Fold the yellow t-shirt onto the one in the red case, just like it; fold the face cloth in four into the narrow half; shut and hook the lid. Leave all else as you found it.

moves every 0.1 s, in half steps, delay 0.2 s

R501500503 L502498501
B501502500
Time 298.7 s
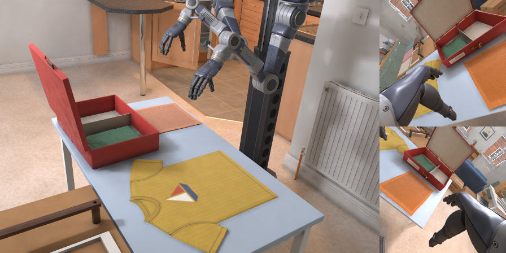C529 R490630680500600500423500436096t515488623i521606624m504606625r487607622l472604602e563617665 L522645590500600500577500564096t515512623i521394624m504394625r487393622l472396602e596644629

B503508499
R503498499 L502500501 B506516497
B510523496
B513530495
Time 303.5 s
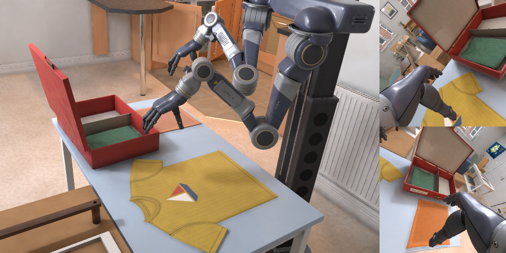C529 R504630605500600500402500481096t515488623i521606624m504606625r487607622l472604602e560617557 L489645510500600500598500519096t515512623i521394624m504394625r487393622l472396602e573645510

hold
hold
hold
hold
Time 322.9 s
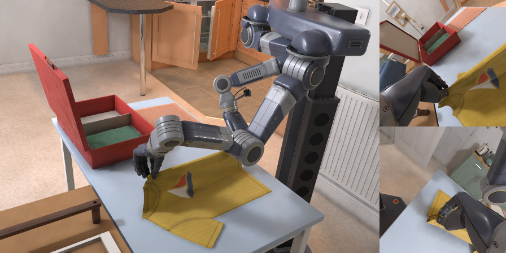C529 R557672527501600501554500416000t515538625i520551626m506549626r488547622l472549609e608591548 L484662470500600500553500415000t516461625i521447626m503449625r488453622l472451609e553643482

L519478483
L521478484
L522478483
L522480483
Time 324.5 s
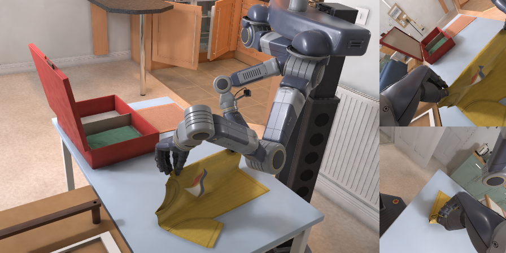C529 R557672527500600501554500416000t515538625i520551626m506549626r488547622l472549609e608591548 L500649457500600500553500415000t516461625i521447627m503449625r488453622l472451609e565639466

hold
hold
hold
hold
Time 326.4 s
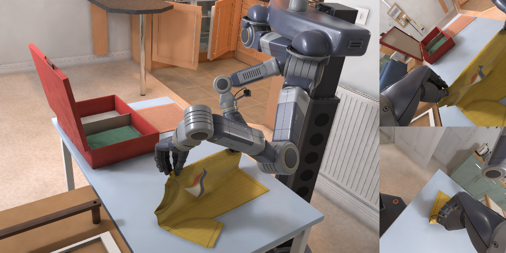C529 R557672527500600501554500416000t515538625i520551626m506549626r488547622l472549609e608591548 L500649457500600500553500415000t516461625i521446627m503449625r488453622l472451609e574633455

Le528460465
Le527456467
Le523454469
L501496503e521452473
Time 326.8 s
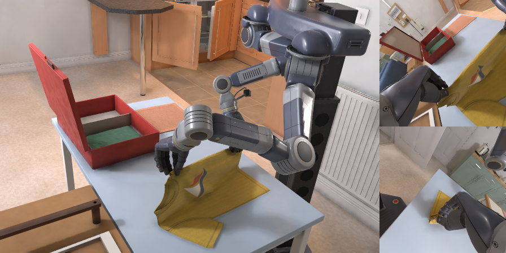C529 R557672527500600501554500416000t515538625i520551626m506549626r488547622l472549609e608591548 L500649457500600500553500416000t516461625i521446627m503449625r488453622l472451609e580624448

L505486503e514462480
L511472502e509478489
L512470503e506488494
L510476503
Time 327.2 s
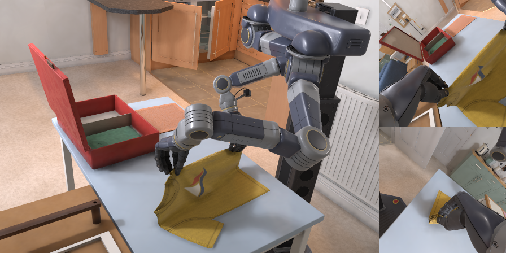C529 R557672527500600501554500416000t515538625i520551626m506549626r488547622l472549609e608591548 L501647457500600500554500416000t516461625i521446627m503449625r488453622l472451609e584616443

R501500503499502502500 L505484503
R501500503 L503490502501500498500
L501498503
R502500501498500499500 L496508502498500499500
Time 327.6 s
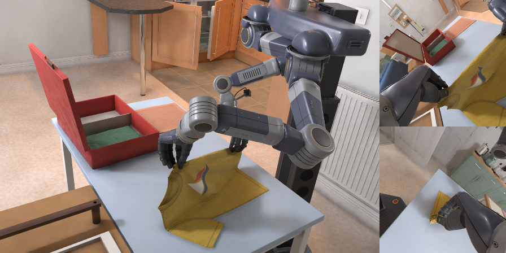C529 R557672527500600500553500415000t515538625i520551626m506549626r488547622l472549609e608591548 L502643457500600500554500416000t516461625i521446627m503449625r488453622l472451609e585615443

R501502503497500498500 L492520502497500498500
L486526503
R502502504498500499500 L484530507498502499500
R502504504498500499500 L484530507497502498500
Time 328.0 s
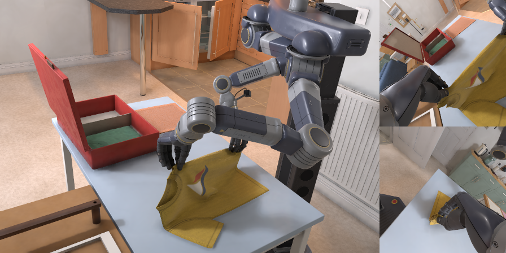C529 R556672527501600499553499415000t515538625i520551626m506549626r488547622l472549609e607591548 L501646457502600499554498416000t516461625i521446627m503449625r488453622l472451609e583616444

R501504503497500498500 L485526510494500499500
R501502503495500497500 L484524511494500499500
R502502504493500496500 L482524515495500497500
R502504504493500496500 L480522518493500496500
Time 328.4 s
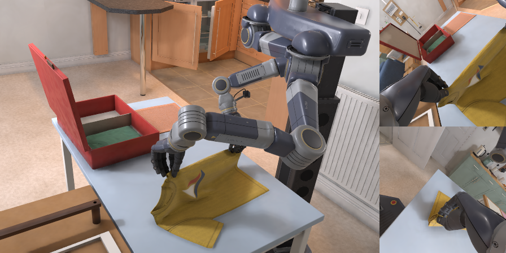C529 R556673527502600497553496415000t515538625i520551626m506549626r488547622l472549609e606592547 L497653458503600496553495415000t516461625i521446627m503449625r488453622l472451609e579618445

R501504503493500496500 L478522522493500496500e477492503
R501504503493500496500 L477522523493500496500e476494505
R501504503493500496500 L477522523492500498500
R501504503493500496500 L476522525492500498500
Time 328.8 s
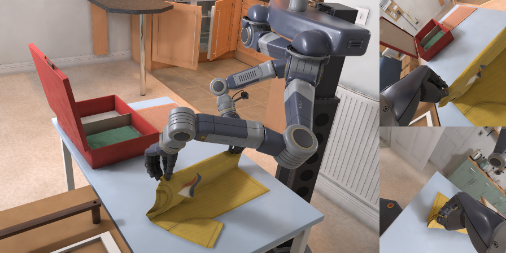C529 R557674527505599491553489416000t515538625i520552626m506549626r488547622l472549609e603593546 L491659462507599491553489416000t516461625i521447627m503449625r488453622l472451609e574617446

R500506504495500497500 L476520525495500497500
R502506504495500497500 L477522526495500497500
R502506504493500496500 L479522527493500496500
R501506503493500496500 L480522525493500496500
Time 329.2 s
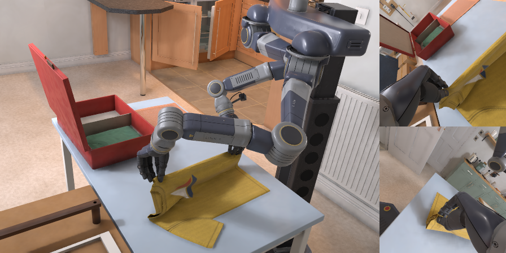C529 R556675527508599487553485416000t515538625i520552626m506549626r488547622l472549609e601595546 L487664467509599487552484416000t516461625i521447627m503449625r488453622l472451609e568618449

R500506504493500496500 L481520524492500498500
R498508508491500495500e483522497 L484520523492500498500
R495512513491500495500e482534499 L486520524493500496500
R493512516491500495500e481538500 L486522527491500495500
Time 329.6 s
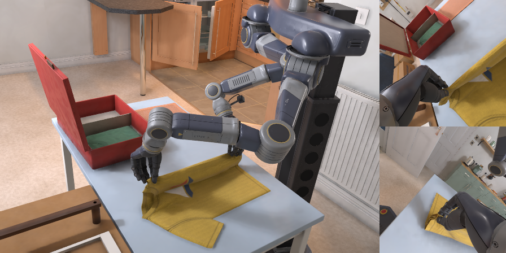C529 R556676528511598482552479417000t515538625i520552626m506549626r488547622l472549609e598598545 L482669472512598482552478417000t516461625i521447627m503449625r488453622l472451609e562618452

R492512518491500495500 L486520527491500495500
R490514520491500495500 L486520524491500495500
R490514520491500495500 L486520524490500497500
R490512520491500495500 L487518525490500497500
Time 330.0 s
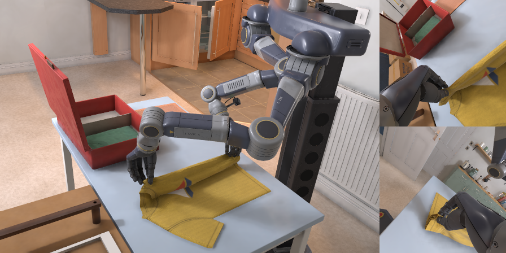C529 R554680531515596475551470419000t515538625i520552626m506550626r488547622l472549609e593605545 L478675477517595475551470419000t516461625i521447627m503449625r488453622l472451609e556618455

R492510518491500495500 L488518523493500496500
R494510518494500494500 L488518523493500496500
R494510515494500494500 L489518522493500496500e473492519
R494510515493500496500 L489516522493500496500
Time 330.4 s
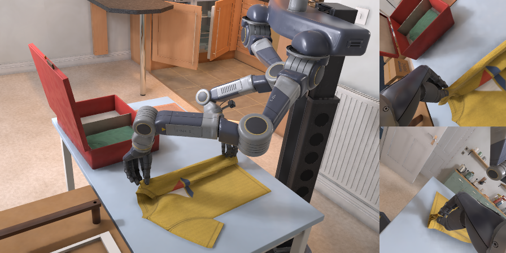C529 R552682535519593469549464421000t515538625i520552626m506550626r488547622l472549609e587610545 L475679482520593470550464421000t516461625i521447627m503449625r488453622l472451609e550618460

R494510515493500496500 L489514519493500496500
R494510515493500496500 L490514520492500498500
R495510513493500496500 L490514520492500498500
R495508513495500497500 L490514520493502496500
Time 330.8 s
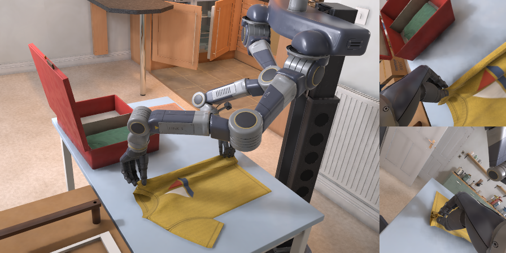C529 R551684537522591465548459423000t515538625i520552626m506550626r488547622l472549609e581614545 L473682485523591465549459423000t516461625i521447626m503449625r488453622l472451609e545617464

R495508513495500497500e463502499 L490514520493502496500
R495508513493500496500e452490495 L492512518495500497500
R497504510e463490496 L496508511497500498500
hold
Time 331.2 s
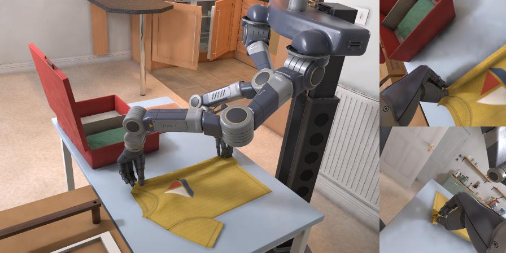C529 R549686539525589461547454425000t515538625i520552626m506550626r488547622l472549609e574615545 L471686489525589461547453425000t516461625i521447626m503449625r488453622l472451609e540617469

hold
hold
hold
R501500503 L501498503
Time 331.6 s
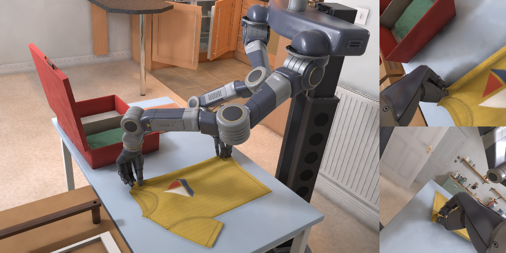C529 R549687540525588460547452425000t515538625i520552626m506550627r488547622l472549609e572614545 L470687490525588460546452425000t516461625i521447626m503449625r488453622l472451609e540617470

R500500504 L499498506
R498500508e484496500 L497498510
R496500511498498499500e475494499 L496498511
R496500511e477496500 L496500511
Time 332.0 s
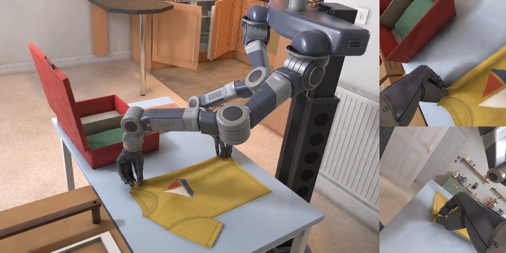C529 R549687540525588460547453425000t515538625i520552626m506550627r488547622l472549609e571614545 L470687490525588460546453425000t516461625i521447626m503449625r488453622l472451609e539617471

R496500511e481498500 L496500511498498499500
R496500511e481496500 L496500511
R496500511e481496500 L496498511
R496500511e480496502 L496498511499500502500
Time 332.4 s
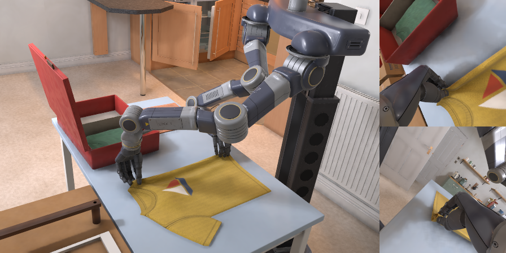C529 R547687543526588460547452426000t515538625i520552626m506550627r488547622l472549609e567613545 L468687493526588460547452426000t516461625i521447626m503449625r488453622l472451609e537616473

R497500510e483498501 L497500510
Re490498501
R501500503 L501498503
hold
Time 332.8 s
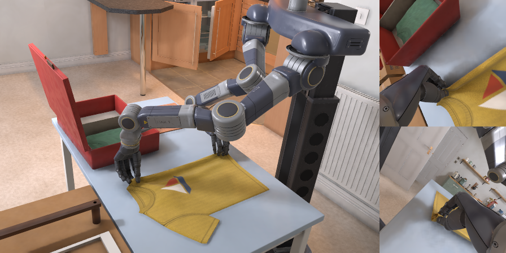C529 R546687544526588460547452426000t515538625i520552626m506550627r488547622l472549609e564612545 L467687494526588459547452426000t516461625i521447626m503449625r488453622l472451609e537616474

hold
R501500503499500502500t504537481i499481491 Lt504462481i497523490
Rt502523489i500492495m498497496r499508501l498507501 Lt502476489i499511495m501501498r499492501l498493501
R502498504t500498498i501510500m498514499r499519501l498517501 Lt500502497i499492499m501485500r499481501l498483501
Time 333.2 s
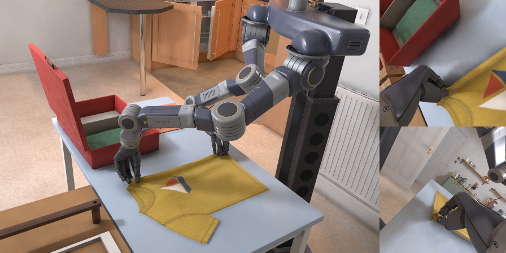C529 R546687544526588459547452426000t515538625i520552626m506550627r488547622l472549609e564612545 L467687494526588459547452426000t516461625i522447626m503449625r488453622l472451609e537616474

Rt499481500i500523501m498525501r499525499l500525500 L501496503t499519500i499481500m501480501r500475500l500476500
R502496501t499477501i500518500m499522500r500520500l501518499 Lt500523500i499480499m501484500r500480500
Ri500515499r501511499 Li499484499m500487500r501489499
R501498503t500494500i500505499l502505499 L503496502t500507499i500494499m500494499l502495499
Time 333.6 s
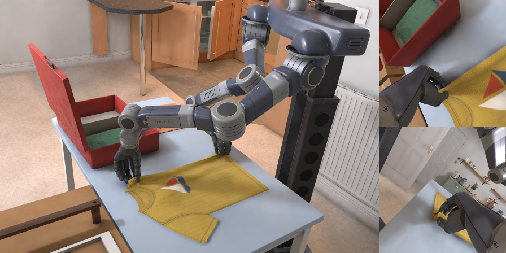C529 R546687544526588459547452426035t515522625i521571626m504573626r487573622l471573610e564612545 L467687494526588459547452426034t515478625i521428626m504430626r487427623l471427610e536616474

R500498504i500502500m500501500 L502496504t500501500
R500496504e491494499 L501496503l501498500
Rl500501500 L501494503t500499500l500499500
R500494504502502501500m500499500 L500494504502500501500
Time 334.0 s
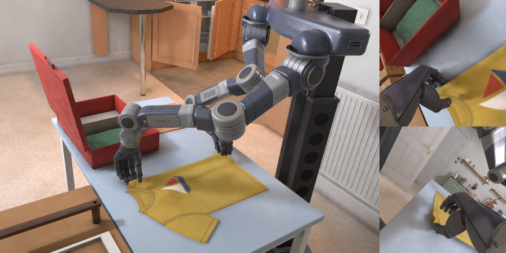C529 R546686544526588459547452426041t515519625i521575625m504575626r487575622l473577609e564612545 L467687495526588459547452426041t515481625i521425625m504426625r488425622l473423609e536616474

R499494506503502502500 L499492506503500502500
R499492506503500502500 L500490507503500502500
R499490506503498502500 L500488507503500502500
R499488506502500504500 L499488506503500502500
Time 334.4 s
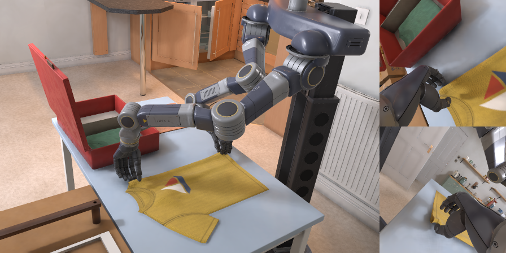C529 R545685545524589461547454425040t515519625i521575625m504574626r487575622l473577609e564610545 L466685496525589461548454425040t515481624i521425625m504426625r488425622l473423609e537616474

R499486506502500504500 L500486504505500503500
R501484503507500504500 L501484503507500504500
R503484502510500506500 L503484502508500507500
R504482500510500506500 L504482500509500508500
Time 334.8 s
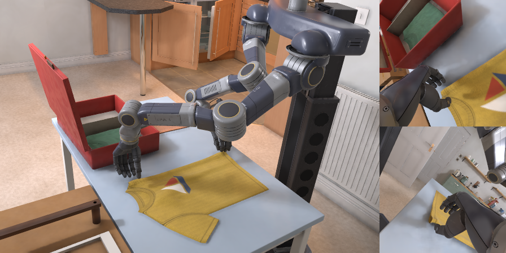C529 R545683546522591464549458423040t515519625i521575625m504574626r487575622l473577609e566608544 L466683496523591465549458423040t515481624i521425625m504426625r488425622l473423609e538615472

R504478498510500506500e521472492 L503478499512500507500
R503476499512500507500e523470493 L503474499512500507500
R503474499509500508500e527472493 L504472498510500506500
R504472498509500508500e528474496 L504470498510500506500
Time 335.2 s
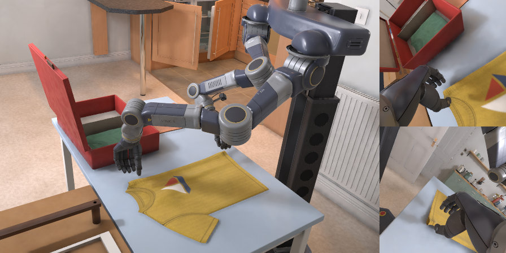C529 R545678546516595473551469420040t515519625i521575625m504574626r487575622l473577609e572602542 L466678496517595473551469420040t515481624i521425625m504426625r488425622l473423609e542616468

R504472498510500506500e530476497 L505472499510500506500
R503484499507500504500e517484499 L504482500
L502494501502500501500
R501500503
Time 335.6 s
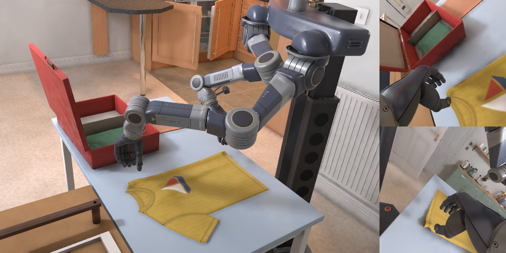C529 R545673545513597479552475418040t515519625i521575625m504574626r487575622l473577609e578597541 L467673495514597479552475418040t515481624i521425625m504426625r488425622l473423609e545617464

hold
hold
Le500514507
Le501530517
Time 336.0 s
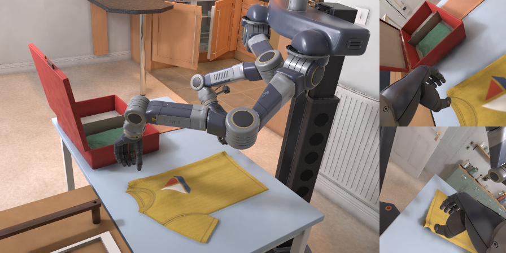C529 R545673545513597479552475418040t515519625i521575625m504574626r487575622l473577609e578597541 L466673495513597479552475418040t515481624i521425625m504426625r488425622l473423609e545617464

L502498504e501538526
Le501538529
Le499536530
Le498532531
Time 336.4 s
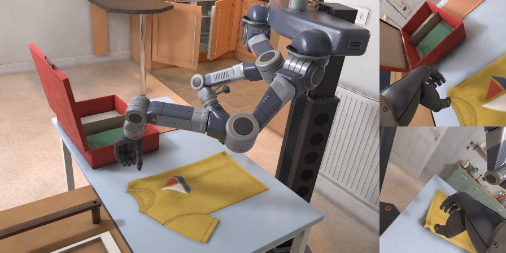C529 R545673545513597479552475418040t515519625i521575625m504574626r487575622l473577609e578597541 L466673496513597479552475418040t515481624i521425625m504426625r488425622l473423609e545624469

Le497528533
Le496526535
Le495526536
Le494524538
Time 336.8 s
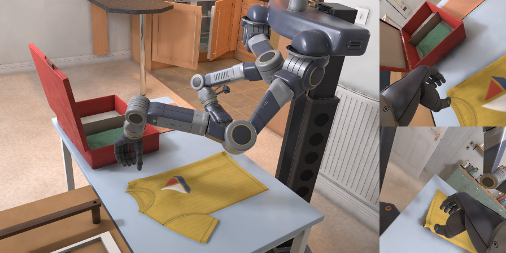C529 R545673545513597479552475418040t515519625i521575625m504574626r487575622l473577609e578597541 L466673496514597479552475418040t515481624i521425625m504426625r488425622l473423609e545631476

R501498498 L507500497e499520530
R497502489503500502500 L519502476502500504500e515520506
R493504477507500504500 L529504459506500506500
R493504473509500505500 L534504450509500505500
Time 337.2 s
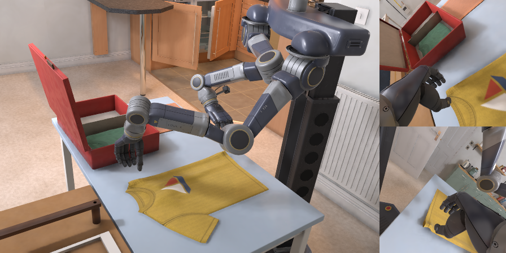C529 R544674544512597481552477418040t515519625i521575625m504574626r487575622l473577609e579597541 L469674492512597481552477418040t515481624i521425625m504426625r488425622l473423609e546637481

R492504474508500507500 L533504452509500505500
R491506476508500507500 L532504454507500504500
R491506476507500504500 L532504454507500504500
R491506476507500504500 L532504454507500504500
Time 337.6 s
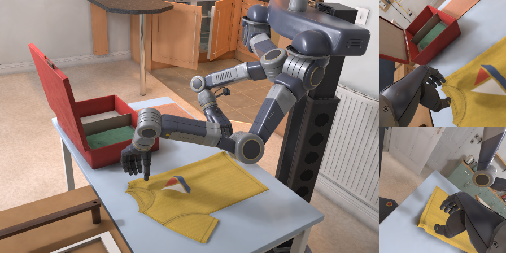C529 R542675538508599486553484417040t515519625i521575625m504574626r487575622l472577609e583595541 L475675482509599486553484417040t515481624i521425625m504426625r488425622l473423609e554641477

R491504476508500507500 L533506452507500504500
R492504474508500507500e509492501 L533506452509500505500
R492504474507500504500 L533504452508500507500
R491504476507500504500 L535504453506500506500
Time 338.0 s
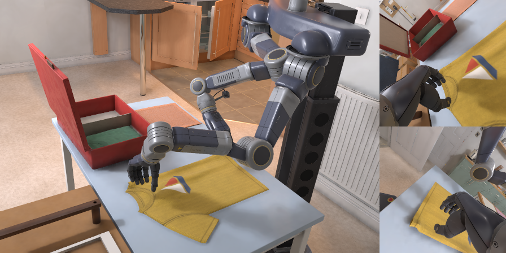C529 R540676532505600492554491416040t515519625i521575625m504574626r487575622l472577609e585594541 L482677472505600493554491416040t515481624i521425625m504426625r488425622l473423609e560643474

R491506476508500507500 L534504455507500504500
R491506476508500507500 L532504454507500504500
R492504479507500504500 L529504459507500504500
R495502488 L516500477
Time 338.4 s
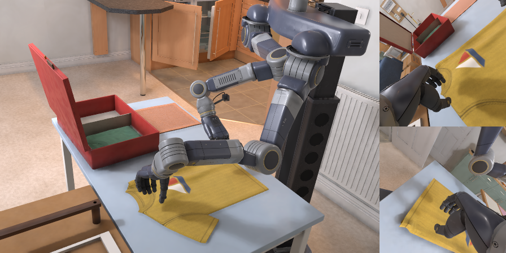C529 R537678527501600498554498416040t515519625i521575625m504574626r487575622l472577609e587595542 L489678461501600498554498416040t515481624i521425625m504426625r488425622l473423609e565644472

hold
hold
R502498504
hold
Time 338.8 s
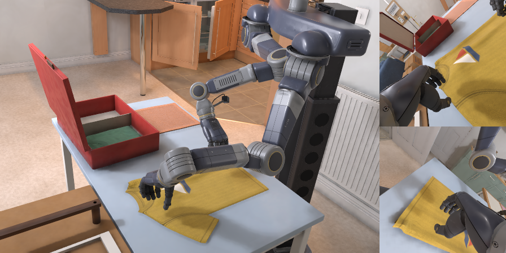C529 R537678525500600500554500416040t515519625i521575625m504574626r487575622l472577609e587595542 L490678458500600500554500416040t515481624i521425625m504426625r488425622l473423609e566644471

hold
R503498502
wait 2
R502500501
hold
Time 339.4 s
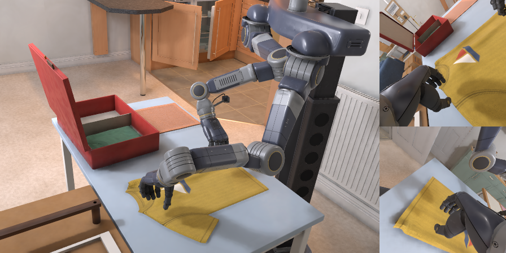C529 R537678525500600500554500416040t515519625i521575625m504574626r487575622l472577609e587595542 L490678458500600500554500416040t515481624i521425625m504426625r488425622l473423609e566644471

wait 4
R499498502499502502500
R490496501499504502500
R480492498498506503500e497514501
R470488496500508504500e496528502
R465486493499510506500e500536504
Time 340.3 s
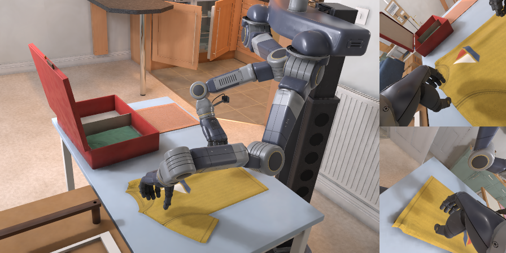C529 R534677524498600499551500414040t515519625i521575625m504574626r487575622l472577609e587596542 L490678458500600500554500416040t515481624i521425625m504426625r488425622l473423609e566644471

R459482490498512508500e499540506
R459476487496512507500e498546508
R461472484496512507500e496554511
R466470480496510507500e494558515
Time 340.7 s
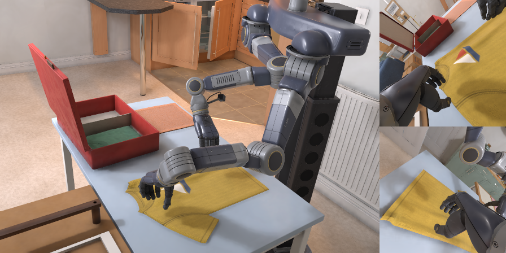C529 R525673522494600498544501410040t515519625i521575625m504574626r487575622l472577609e586605543 L490678458500600500554500416040t515481624i521425625m504426625r488425622l473423609e566644471

R475468476496506507500e493562519
R486468473495504504500e493566524
R500472469495500504500e492570530
R511476469498498503500e488570535
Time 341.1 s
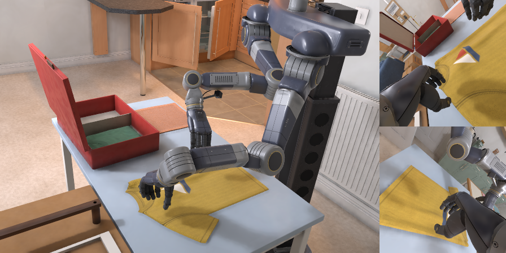C529 R519666516490599496539500408040t515519625i521575625m504574626r487575622l472577609e585618547 L490678458500600500554500416040t515481624i521425625m504426625r488425622l473423609e566644471

R519482472501496503500e486570538
R524488475501496503500e482568543
R528494477501498505500e481564547
R534498478500498507500e480560549
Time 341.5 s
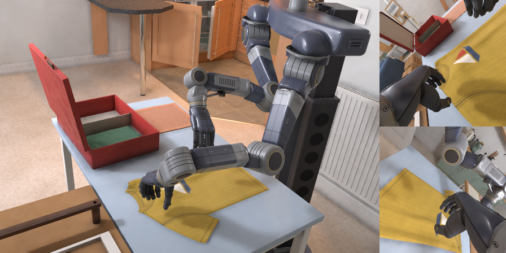C529 R522662509487599496541502409040t515519625i521575625m504574626r487575622l472577609e583634556 L491678458500600500554500416040t515481624i521425625m504426625r488425622l473423609e566644471

R537502480e478556552
R543508482498498503500e477552554
R553514485496496502500e479546555
R562520490497494498500e482542554
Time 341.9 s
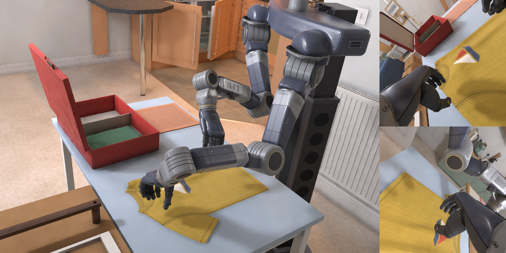C529 R532664504483598496543504410040t515519625i521575625m504574626r487575622l472577609e579647568 L490678458500600500554500416040t515481624i521425625m504426625r488425622l473423609e566644471

R569524494499494495500e483536553
R574528500500494493500e485530552
R579530505501492491500e488526548
R577530511504492489500e491522543
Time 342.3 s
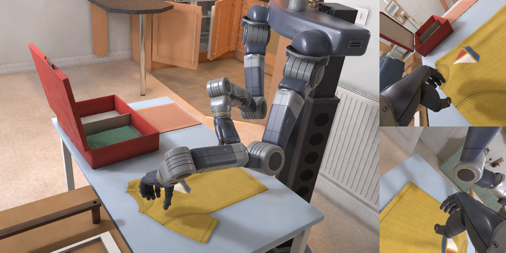C529 R545669502486599495546502411040t515519625i521575625m504574626r487575622l472577609e575655580 L490678458500600500554500416040t515481624i521425625m504426625r488425622l473423609e566644471

R572530515504492489500e492516537
R564526517504494489500e494514534
R555522517504496489500e495510527
R545516515503496490500e497508521
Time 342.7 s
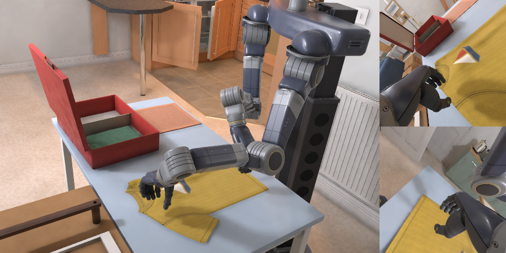C529 R562675505495600498551501414040t515519625i521575625m504574626r487575622l472577609e574659589 L491678458500600500554500416040t515481624i521425625m504426625r488425622l473423609e565644471

R531512511501496494500e496504514
R516506507
hold
hold
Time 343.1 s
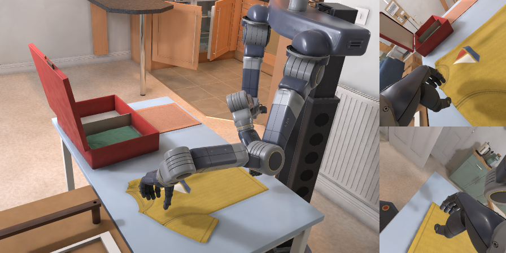C529 R569678507500600500553500415040t515519625i521575625m504574626r487575622l472577609e573661593 L490678458500600500554500416040t515481624i521425625m504426625r488425622l473423609e565644471

hold
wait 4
R501510503t500498500i500502500m500503500r500502500l500502500 L503510502t500503500i500498500m500498500r500497500l500497500
R501520503 L506520501
R501524503503500499500r500502500l500502500 L506522501r500498500l500498500
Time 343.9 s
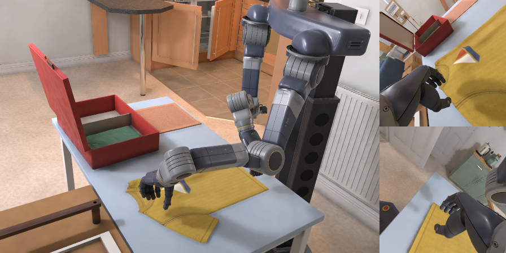C529 R569679507500600500553500415041t515519625i521575625m504575626r487575622l472577609e573661593 L491679458500600500554500416041t515481624i521425625m504425625r488425622l473423609e566644471

R502522501 L506520501500502500500
R502522501 L506522501
R501522503 L506522501
R501524503 L506522501
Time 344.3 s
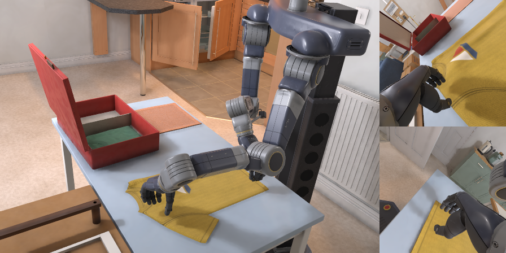C529 R569685507500600501553501415044t515517625i521577625m504577626r487577622l472579609e573661595 L492685457500600500553500415045t515483624i521423625m504424625r488423622l472421609e567645472

R502522501 L505520503
R502512501 L503512502
hold
hold
